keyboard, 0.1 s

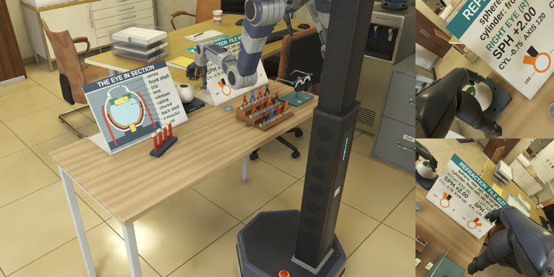R 333 542 1841, 0 100 0, -76 0 65, 96, tips 15 -12 123, 21 106 124, 4 106 125, -13 107 122, -28 104 102. L -54 748 1737, 0 100 1, 40 1 -92, 96, tips 15 13 122, 20 -102 125, 4 -107 125, -12 -108 121, -28 -106 101. Base. Camera 891, -1 52 85, 100 2 0

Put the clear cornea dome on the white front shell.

L> d21 f9 s5 e3
